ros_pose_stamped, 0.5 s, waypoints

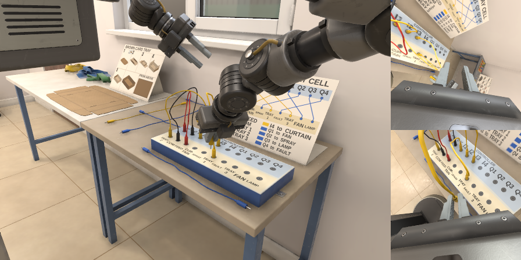R 411 -179 905, 29 55 -79, 88 -47 0, 11. L 495 -62 1084, 48 -61 -63, 20 -62 75, 30. Base. Camera -83 -600 1208, 66 64 -40, 70 -71 1
right_pose: {position: {x: 0.4113, y: -0.1794, z: 0.9052}, orientation: {x: -0.811, y: -0.485, z: -0.280, w: 0.170}}
right_gripper: {position: 0.0111}
left_pose: {position: {x: 0.4954, y: -0.0623, z: 1.0838}, orientation: {x: 0.881, y: 0.196, z: 0.188, w: 0.386}}
left_gripper: {position: 0.0303}
base: {forward: 0.0000, left: 0.0000, turn_left: 0.000}

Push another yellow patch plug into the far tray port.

right_pose: {position: {x: 0.4668, y: -0.2055, z: 0.8478}, orientation: {x: -0.807, y: -0.488, z: -0.283, w: 0.173}}
right_gripper: {position: 0.0001}
left_pose: {position: {x: 0.5011, y: -0.0493, z: 1.0974}, orientation: {x: 0.927, y: 0.062, z: 0.131, w: 0.346}}
base: {forward: -0.0004, left: 0.0000, turn_left: 0.000}
